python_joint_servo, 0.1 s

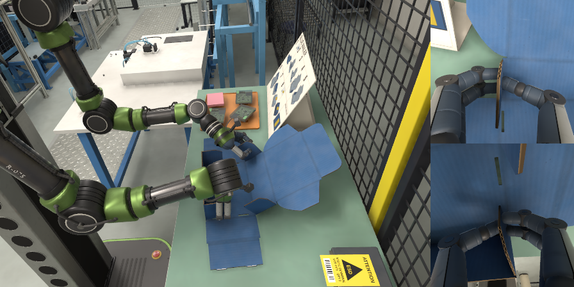R joints -9 14 86 40 -96 106, 522 -80 26, -10 -1 -99, 1 -100 1, 0, tips 0 -6 128, 12 7 129, -12 11 131. L joints 1 -1 94 52 -56 54, 631 155 53, 78 0 -62, 1 -100 0, 0, tips 0 5 128, 12 -10 131, -12 -8 130. Torso joints 663. Base. Camera 577 -667 788, -7 77 -64, 100 0 -10
right.servo_j([-0.154, 0.239, 1.499, 0.699, -1.683, 1.853])
right.gripper.move(0.000)
right.move_thumb(0.000, -0.006, 0.128)
right.move_index(0.012, 0.007, 0.129)
right.move_middle(-0.012, 0.011, 0.131)
left.servo_j([0.013, -0.018, 1.649, 0.905, -0.970, 0.944])
left.gripper.move(0.000)
left.move_thumb(0.000, 0.005, 0.128)
left.move_index(0.012, -0.010, 0.131)
left.move_middle(-0.012, -0.008, 0.130)
torso.move(0.663)
base.move(0.000, 0.000, 0.000)

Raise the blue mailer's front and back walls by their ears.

right.servo_j([-0.155, 0.241, 1.466, 0.703, -1.660, 1.841])
right.move_thumb(0.000, 0.008, 0.119)
right.move_index(0.012, -0.004, 0.124)
right.move_middle(-0.012, -0.010, 0.115)
left.servo_j([0.006, -0.063, 1.649, 0.978, -0.887, 0.814])
left.move_thumb(0.000, -0.010, 0.117)
left.move_index(0.012, 0.006, 0.119)
left.move_middle(-0.012, 0.006, 0.122)
